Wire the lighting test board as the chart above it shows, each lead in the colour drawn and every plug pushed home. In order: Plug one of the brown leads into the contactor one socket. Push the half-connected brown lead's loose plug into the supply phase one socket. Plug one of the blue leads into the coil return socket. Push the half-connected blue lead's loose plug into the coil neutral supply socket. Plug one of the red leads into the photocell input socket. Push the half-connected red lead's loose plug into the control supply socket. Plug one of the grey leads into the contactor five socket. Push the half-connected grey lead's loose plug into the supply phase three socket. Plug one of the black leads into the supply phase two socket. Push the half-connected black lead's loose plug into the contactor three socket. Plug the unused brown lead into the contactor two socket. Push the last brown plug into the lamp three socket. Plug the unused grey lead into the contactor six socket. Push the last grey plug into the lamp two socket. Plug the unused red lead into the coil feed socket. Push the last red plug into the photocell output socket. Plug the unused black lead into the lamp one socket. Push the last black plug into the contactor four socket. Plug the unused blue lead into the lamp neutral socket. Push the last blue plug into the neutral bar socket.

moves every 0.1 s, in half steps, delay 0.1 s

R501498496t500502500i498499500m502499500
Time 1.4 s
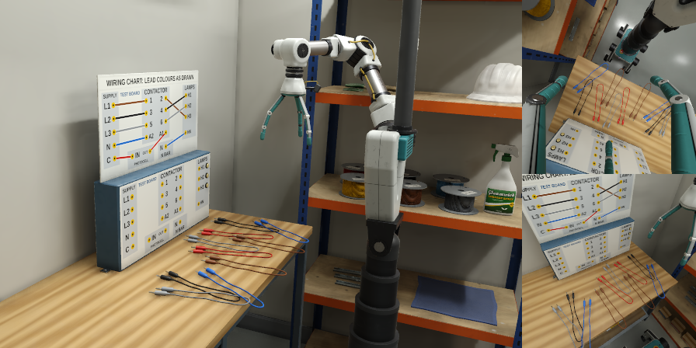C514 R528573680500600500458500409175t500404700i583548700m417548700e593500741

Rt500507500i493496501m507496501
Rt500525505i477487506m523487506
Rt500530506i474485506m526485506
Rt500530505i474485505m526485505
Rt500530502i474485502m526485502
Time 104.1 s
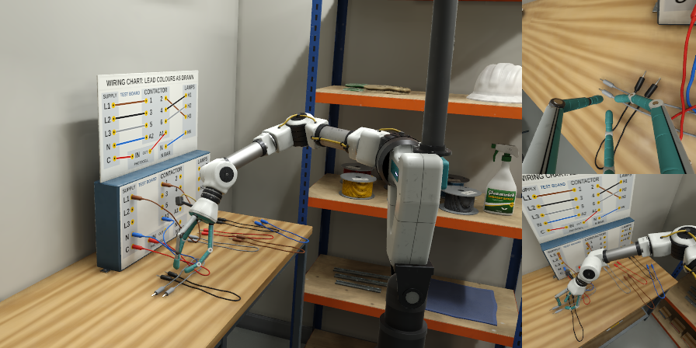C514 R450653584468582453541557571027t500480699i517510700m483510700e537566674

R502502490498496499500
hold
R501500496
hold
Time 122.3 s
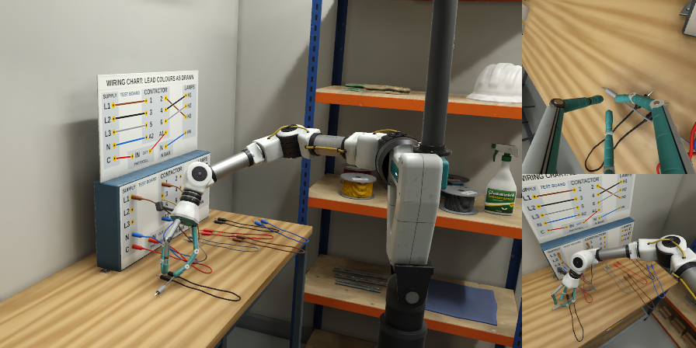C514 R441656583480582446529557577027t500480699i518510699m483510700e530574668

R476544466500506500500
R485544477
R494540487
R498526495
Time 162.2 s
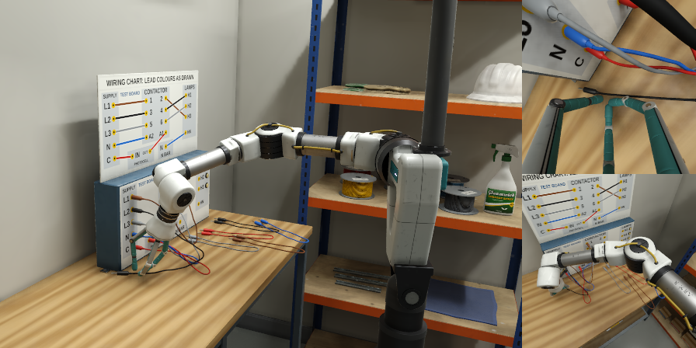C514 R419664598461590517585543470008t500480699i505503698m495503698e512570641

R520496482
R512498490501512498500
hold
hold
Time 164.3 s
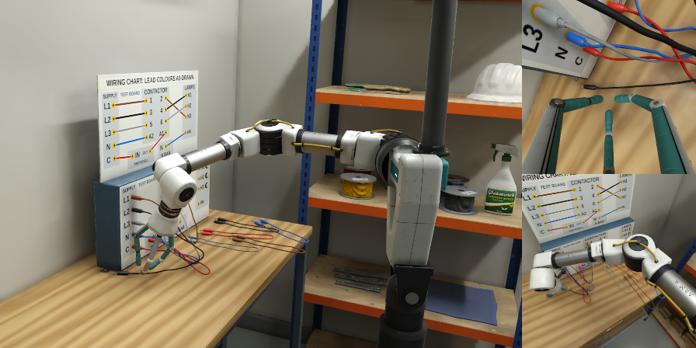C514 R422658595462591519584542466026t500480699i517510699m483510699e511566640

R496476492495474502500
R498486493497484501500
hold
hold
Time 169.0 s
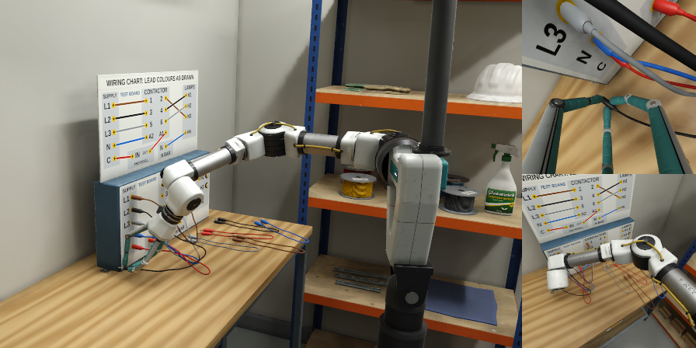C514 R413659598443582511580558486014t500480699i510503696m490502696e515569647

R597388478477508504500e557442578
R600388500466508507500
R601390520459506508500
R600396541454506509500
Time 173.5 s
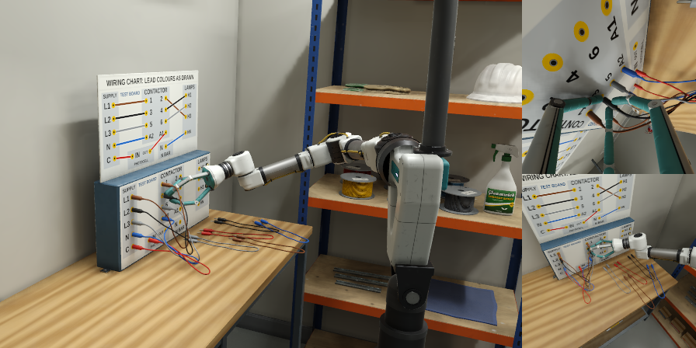C514 R429624660421531447559516421020t500480699i513508698m489507697e576582693

R513496488i504502501m487507503
R516496485501500503500i499499500
R518496481i497498499
R520498480502500507500m493505501
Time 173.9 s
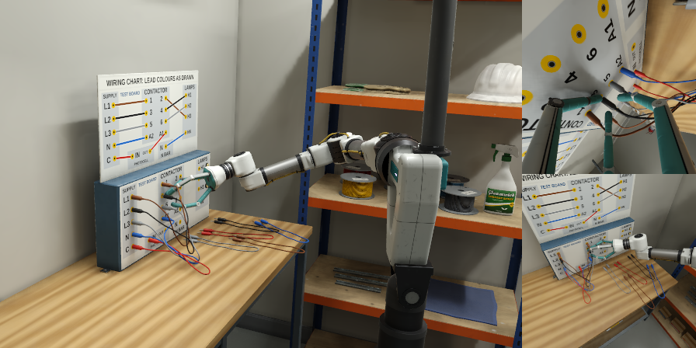C514 R430624659421531448558516420033t500478699i521512700m480511700e577582694

R520498480504498508500m496504501
R516500487
R510496491m500501500
Rt500501500m502500500
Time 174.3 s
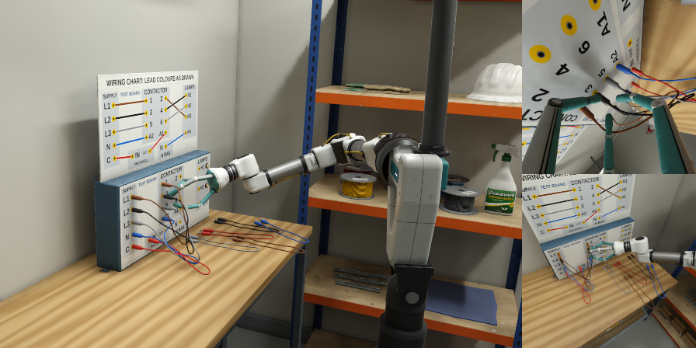C514 R433624657420529448558519421036t500477699i519511700m475515701e580583694

Rm503499500
Rm503498500
Rt500502500m503498499
R501498496m502498499
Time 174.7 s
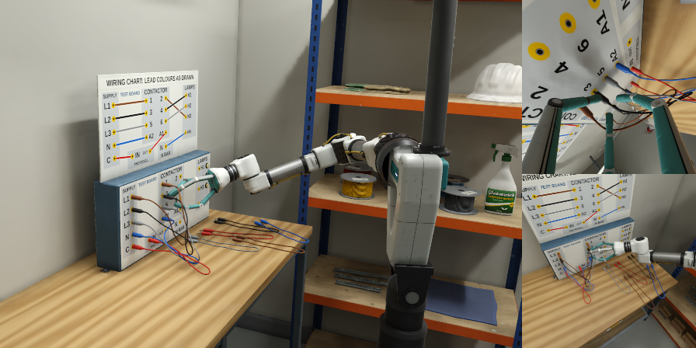C514 R434624657420529448558519421034t500477700i519511700m479513701e581583694

Rm502498499
R500498494t500502500m501498500
R500498494m501498500
Rt500503500
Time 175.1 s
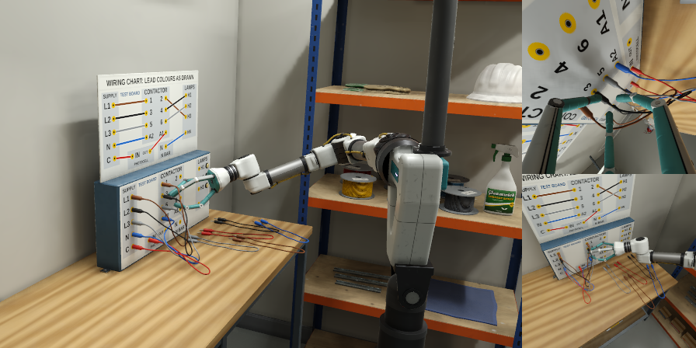C514 R434624657420529448558519421032t500478700i519511700m481512700e581583694

Rt500503499
Rm500498500
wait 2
Ri483490497m518490496
hold
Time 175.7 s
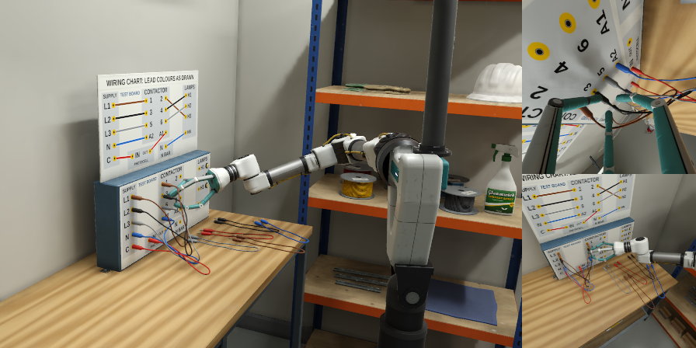C514 R433624657420529448558519421030t500478700i519511700m482510700e581583694

Ri484491497
hold
hold
hold
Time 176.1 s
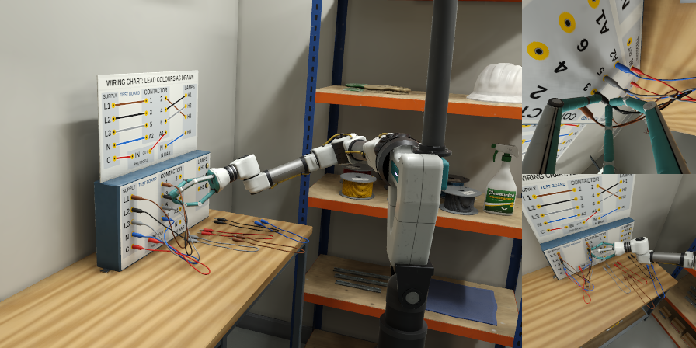C514 R434624656420529448558519421011t500477700i506503698m494503698e581583694

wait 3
R492498499
R484498503
R478498507
R473498509i493495497m507495498
R476498508i488489494m511489495
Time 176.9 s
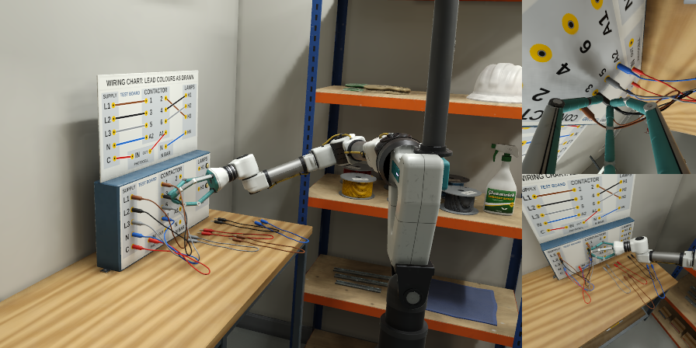C514 R432624657420528447559519421011t500480699i505506698m495506698e579583694

Ri484483491m515483493
Ri484478490m514478492
Ri486474489m513475491
Ri487472488m512472489
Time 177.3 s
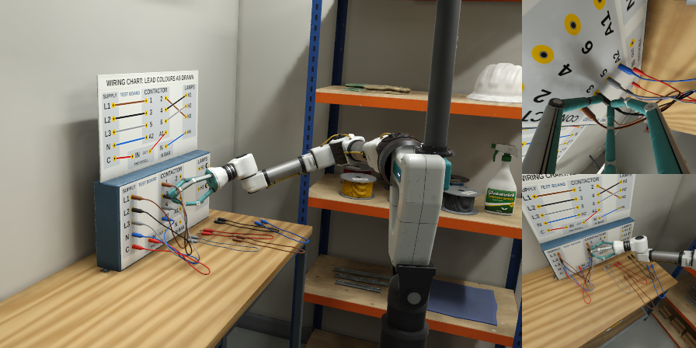C514 R432624658420529447559519422009t500478699i505503697m496503697e578584694

R484498503
Ri492499499m507499498
Ri488500498m510501497
Ri485500498m513500497
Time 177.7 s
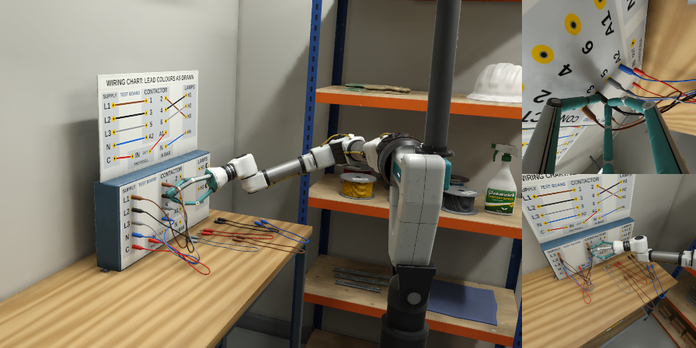C514 R431624658420529447559519421008t500478699i504503697m496503697e578584694

Ri482493495m517493495
Ri482487493m518488493
Ri482482490m518484491
hold
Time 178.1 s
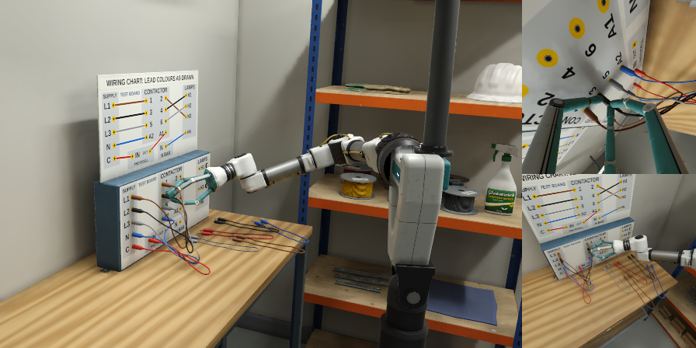C514 R431624658420529447559519422009t500480699i503506699m496506698e577584694

hold
R485498501i495493496m507493496
Ri492490494m511490494
Ri489487492m514487492
R490498498t500501501i515506503m484506503
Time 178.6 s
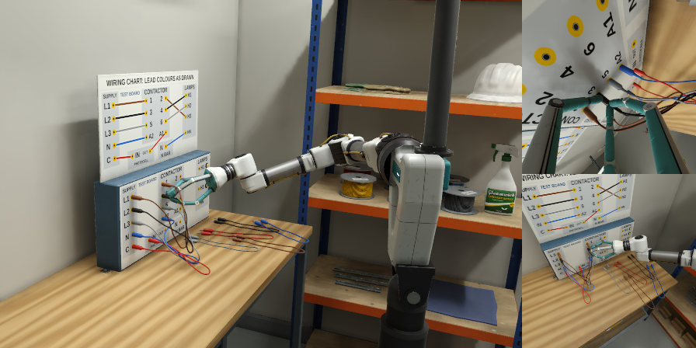C514 R431624658420529447559519422009t500480699i504505697m496505697e577584694

R492498497i518507503m482507503
R498498495i520508503m480508503
R508498490i507503501m487505502
R517496487i498500500m491504501
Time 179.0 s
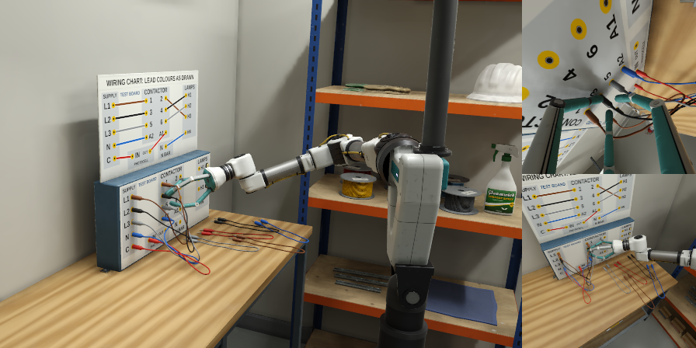C514 R430624659420529448558519421029t500480700i520511700m482510699e577584694

R519496488i495498500m494502501
R530494498504500499500t500503499m497501500
R546492513514502497500i498499500m500501500
R559496526524504492500t500503499m502500500
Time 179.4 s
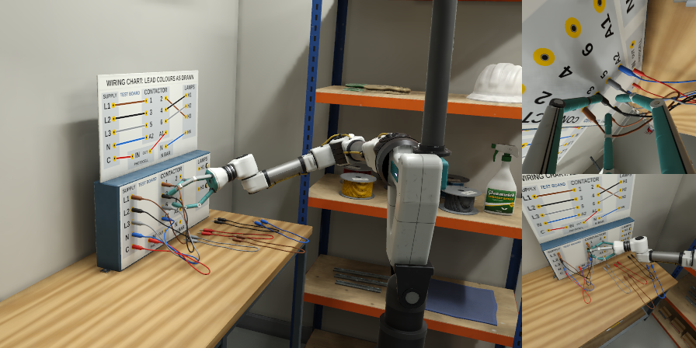C514 R432624658420529448558519421033t500479700i518510700m476512700e580583694

R563508536535504487500t500500499m504499500
R564524534540504483500t500499500m506497499
R568534525543504482500m505498499
R570538513543504482500
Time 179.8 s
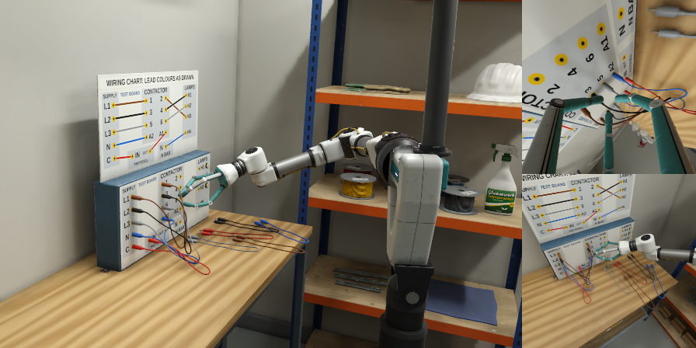C514 R443627664421544457558530424029t500481699i518510700m480511700e590576697

R576538502543504482500m502499500
R576536496544504480500
R577534494544506480500
R578532497544506480500
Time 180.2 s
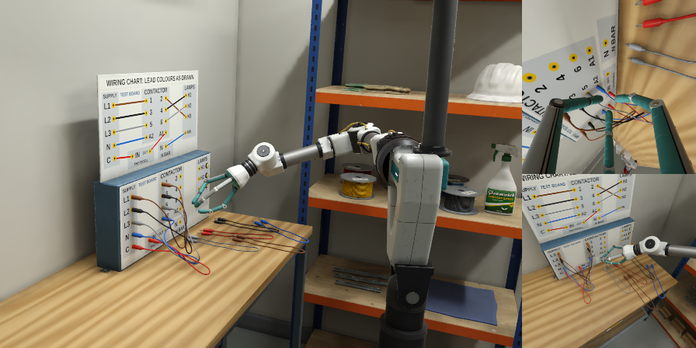C514 R454634665424558469559540430027t500480699i518510700m483510699e596573697

R578532503544506480500
R578532507544506478500
R578532509544506478500
R576532509544506478500
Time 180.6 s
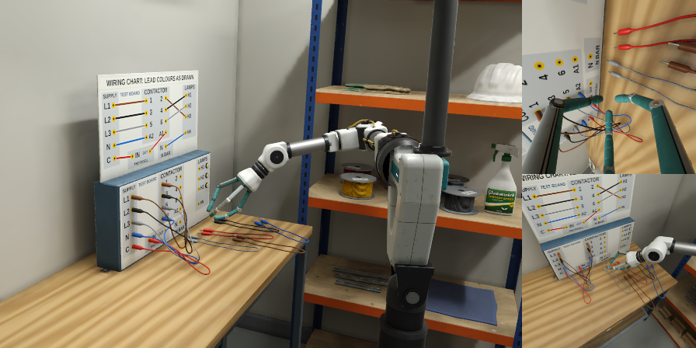C514 R467640667431571487562550439027t500480699i518510700m483510699e602571697

R575534510544506478500
R573534510542508477500
R573538510542508477500
R567538510540506478500
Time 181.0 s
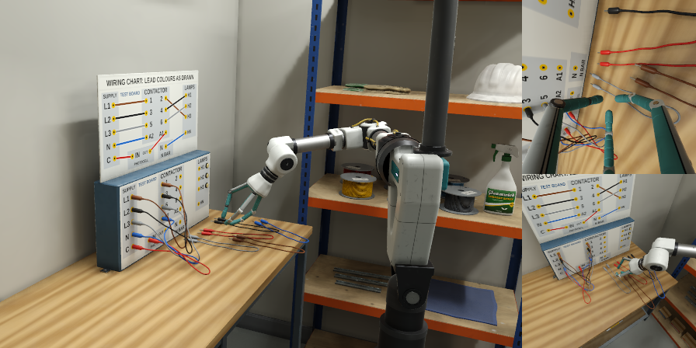C514 R479647670440579507567555450027t500480699i518510700m483510699e604570697

R556538510535504481500
R541530509526504486500
R526520505
hold
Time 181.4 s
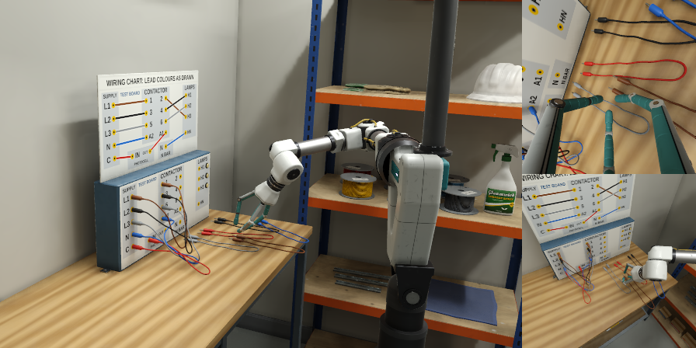C514 R489654673449582525571557459027t500480699i518510700m483510699e602571697

R507504498
hold
hold
hold
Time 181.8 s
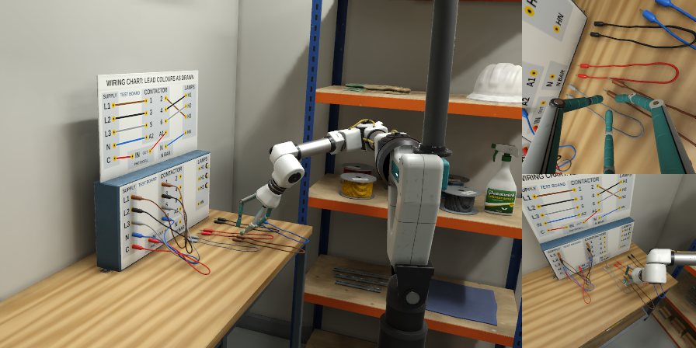C514 R491655674450582528572557460027t500480699i518510700m483510699e601571697

hold
R492514510500494500500
R484530522500488500500
R482544525500486500500
R485546522500488500500
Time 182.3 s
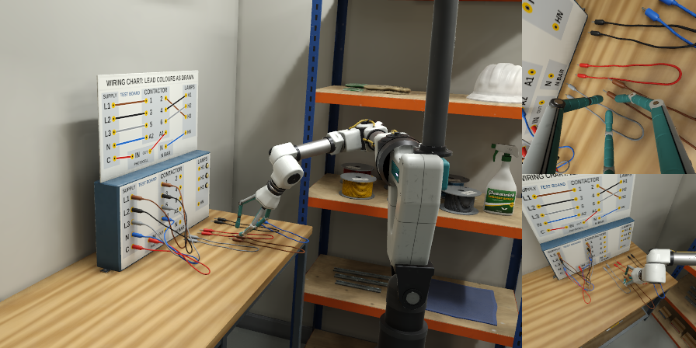C514 R490657675450582527573557462027t500480699i518510700m483510699e601571697

R491542512500492500500
R496536505
R500524500
R501512498
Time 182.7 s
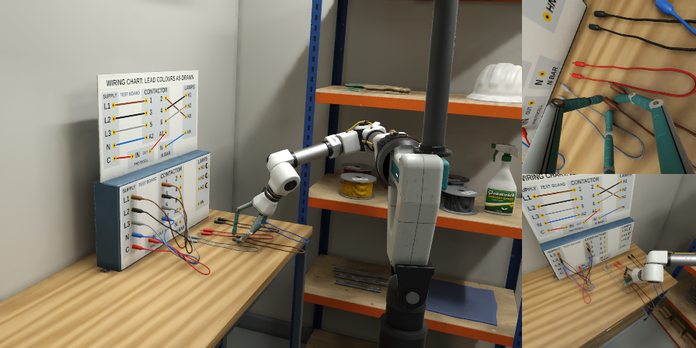C514 R487665678448582524575557466026t500480699i517509699m483509699e599572697

hold
Ri500504500m499503501
Ri500504501m499504501
Ri500505501
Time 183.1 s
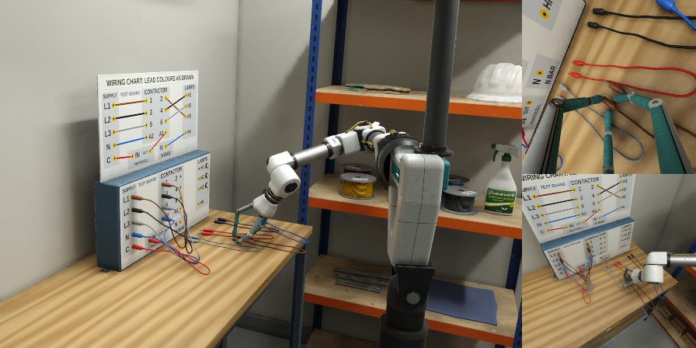C514 R488666678448582524575557466025t500480699i517507699m484507699e599572697

Ri476489490m524488490
hold
Rm520490491
Ri484498494m516498494
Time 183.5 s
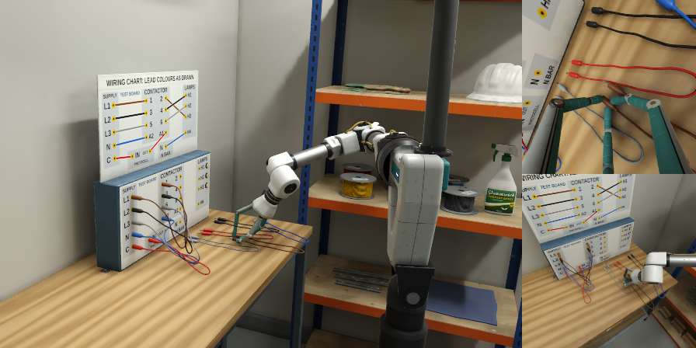C514 R487667678448582523575557466014t500479700i510501695m490500696e599572697

Ri484500495m515500495
Rm515501495
hold
hold
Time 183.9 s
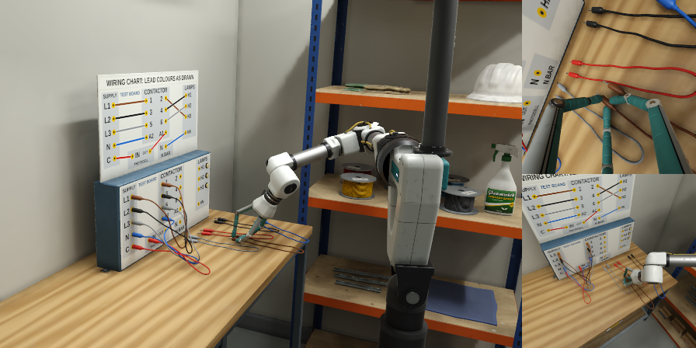C514 R487667678448582524575557466014t500479699i510502696m490501696e599572697

hold
hold
R499466497
R491436497
R472406500
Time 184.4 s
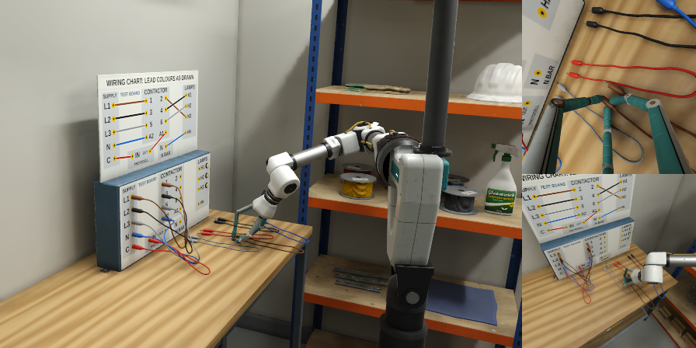C514 R487666678448582524575557466014t500480699i510502696m490502696e599572697

R452394504500498500500
R433392508
R423392508500496500500
R420394509500496500500e449486500
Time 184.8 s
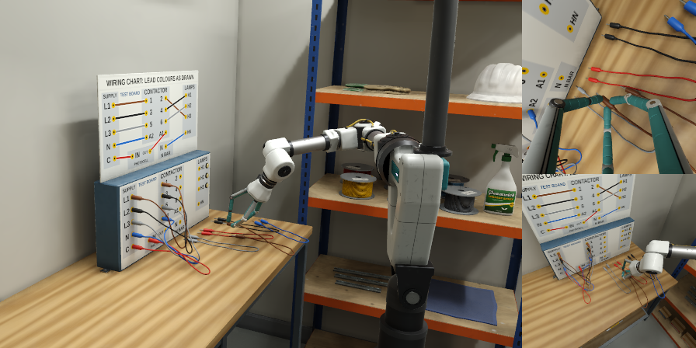C514 R481651679448582523575557467014t500480699i510502696m490502696e598571697

R417394510499494502500e444480496
R417392510
R419394506501496503500
R417394506502496501500
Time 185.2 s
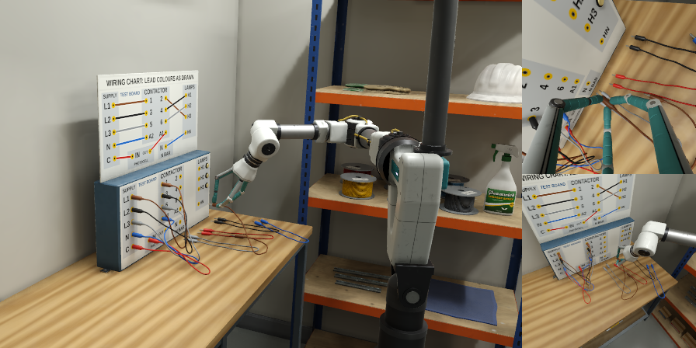C514 R467634681447582521576557468014t500480699i510502696m490502696e588568697

R417398506502496501500
R423414506502496501500
R434434506
R453460506
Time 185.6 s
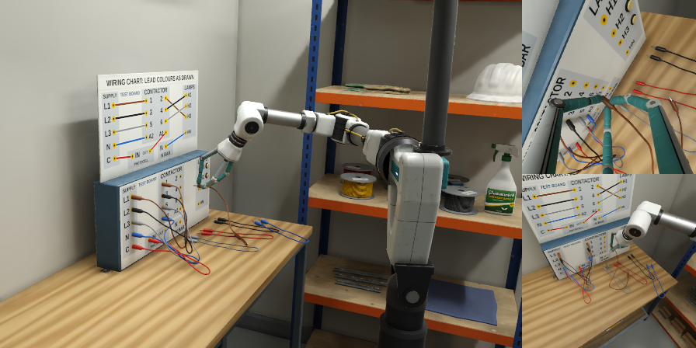C514 R453618682447582521577557470014t500480699i510502696m490502696e577565694

R468478505
R482490504
R489494502
hold
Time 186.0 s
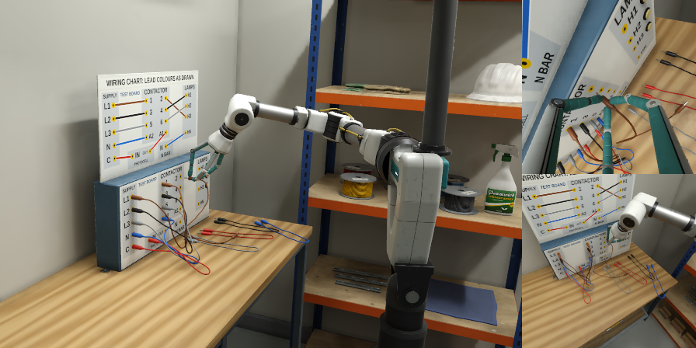C514 R447613683447582520577557471014t500480699i510502696m490502696e571563693

R498498499
R499498497
hold
hold
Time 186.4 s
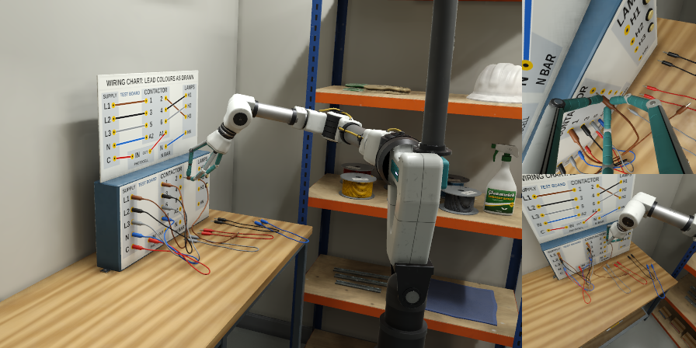C514 R446613684447582521577557471014t500480699i510502696m490502696e570564693

hold
R503496497
hold
hold
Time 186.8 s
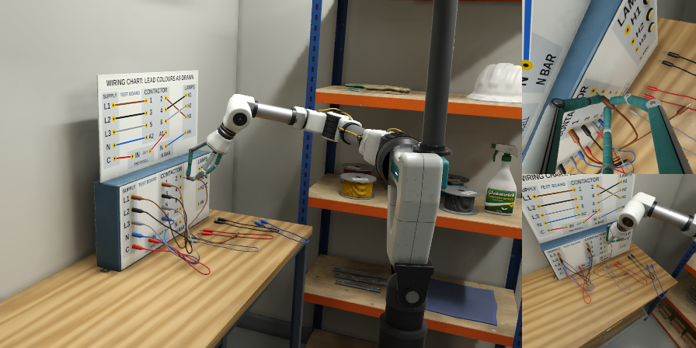C514 R445613684447582521577557471014t500480699i510502696m490502696e570564692

hold
R503494497
hold
R503494497498498499500
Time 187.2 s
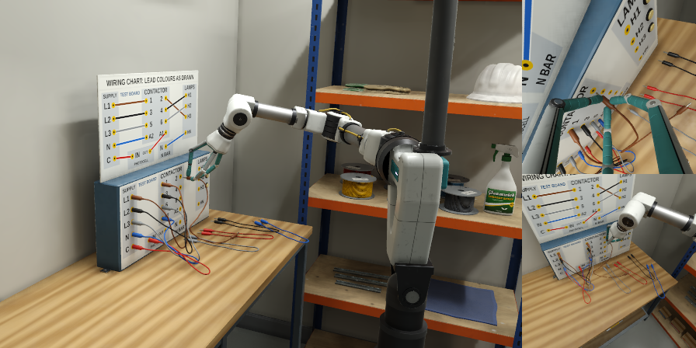C514 R446613684447582521577557471014t500480699i510502696m490502696e570564693

hold
hold
R503498499
hold
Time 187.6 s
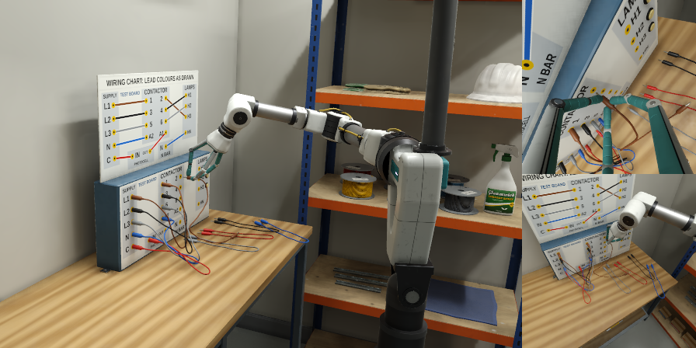C514 R446613684447582520577557471014t500480699i510502696m490502696e570563693

hold
R496498501501502503500
R489498500503504503500
R486498503
R486496503501502503500
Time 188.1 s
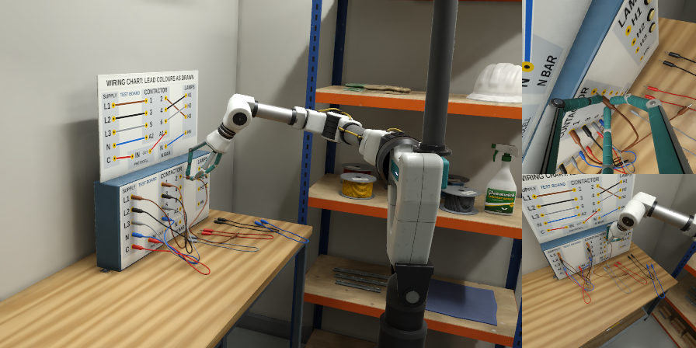C514 R445613685446582521576558471014t500480699i510502696m490502696e570564692

R486496503
R487494502
R487494502
R488492504e489494496
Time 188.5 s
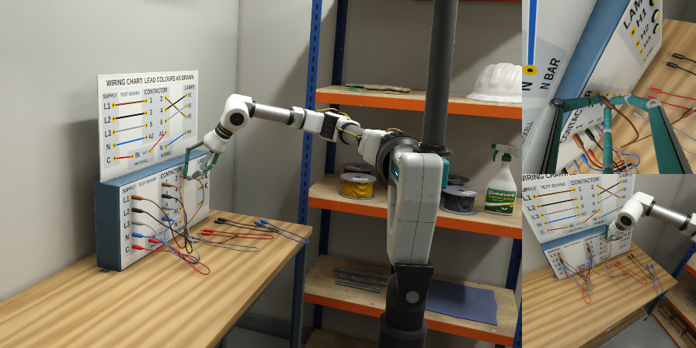C514 R442613685446581521576558470014t500480699i510503696m490503696e567564692

R490494503
hold
R496496499
hold
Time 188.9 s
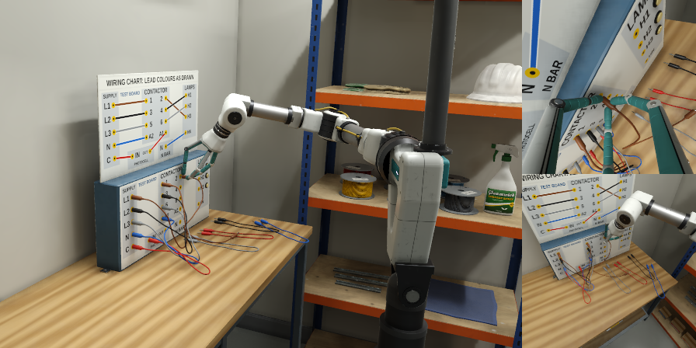C514 R441613686446581521576558470015t500480699i510504696m490504696e566563691

hold
hold
hold
R503498497i488497496m512498496
R508498495i496499499m504499499
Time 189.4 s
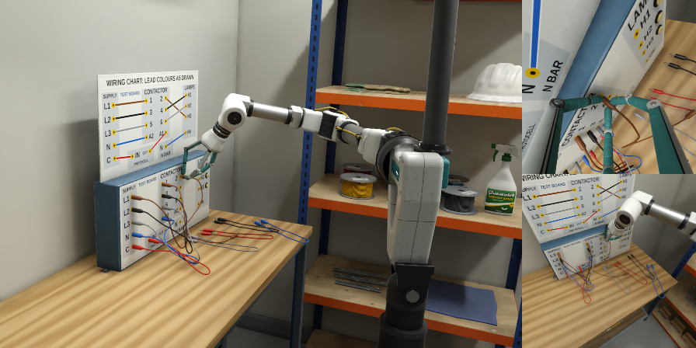C514 R440613686446581521576558470015t500480699i510504696m490504696e566563691

R514500492t500499500i501500500m499500500
R518500492t500498500i501501500m499501500
R523504489501498498500i501502500
R525504490m500502500
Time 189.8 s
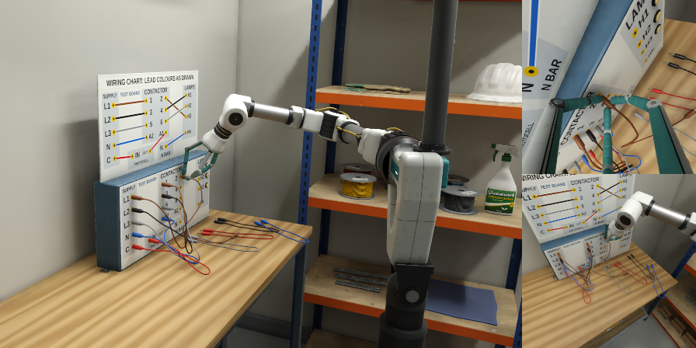C514 R442613685445581521575559470018t500479699i511504696m488504696e568563692

R518504492i503502501m498502501
Ri504503501m496503501
Rt500501500
Ri502502501m498502501
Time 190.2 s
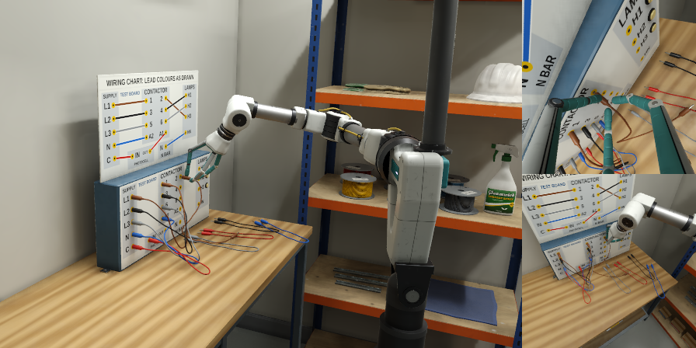C514 R445614685446581521576558471023t500477699i514507697m486506697e570563692

hold
Rt500502500
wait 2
R501500496t500503499
hold
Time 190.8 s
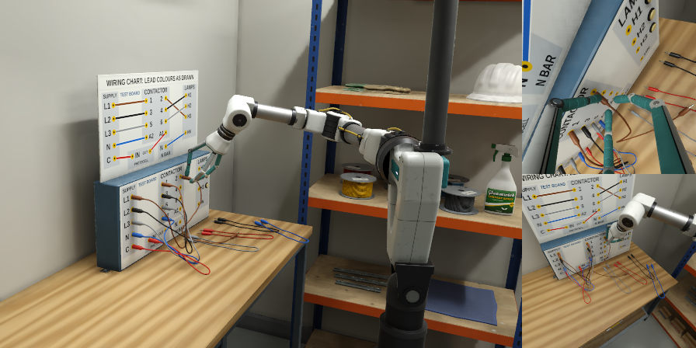C514 R445614685446581521576558471026t500477700i516508698m484508698e570563692

hold
hold
Ri485492498m515492498
hold
hold
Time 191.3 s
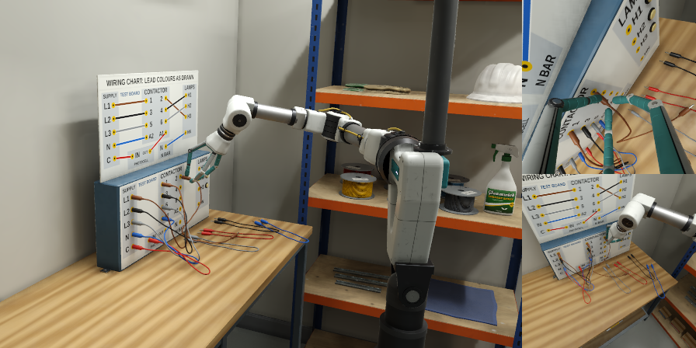C514 R445614684446581521576558471012t500477699i506503697m493504698e570563692

hold
Rm507497498
hold
hold
hold
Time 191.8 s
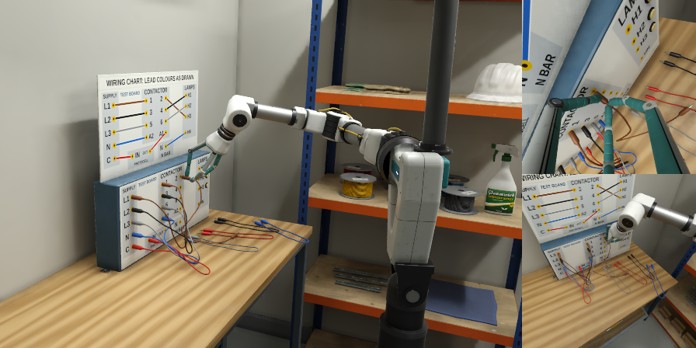C514 R445614684446581521576558471011t500477699i506502698m493503698e570563692

hold
R493498502
R485498505
R478496507
R473496509t500502500
R476498508i493495497
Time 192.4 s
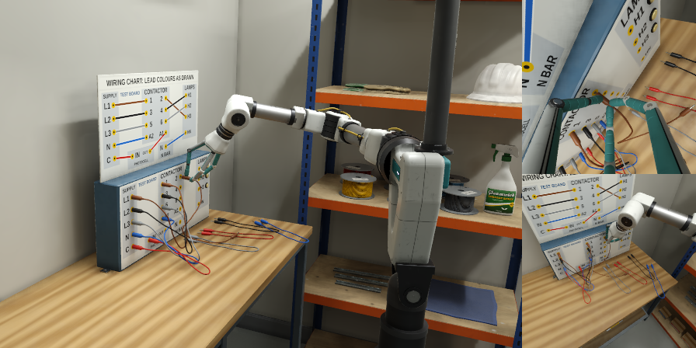C514 R443614685446582521576558471011t500480699i506505698m494506698e568563692

R480498508500500500500i488489495m510488495
Ri485482493m515481492
R485500505i487478492m514477491
Ri487477491m515477490
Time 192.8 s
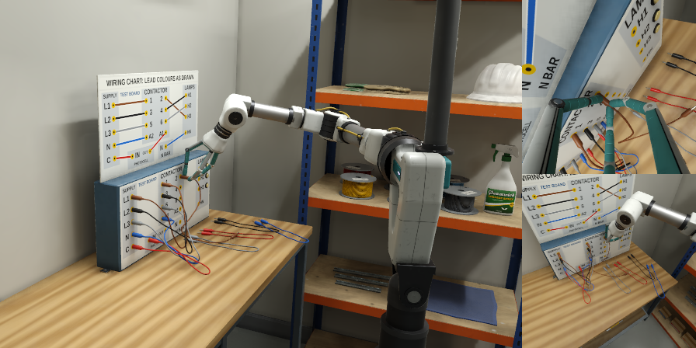C514 R442614685447582520577557471009t500478699i504504697m495504698e566563691

Ri486477490m516477489
hold
hold
R485500505
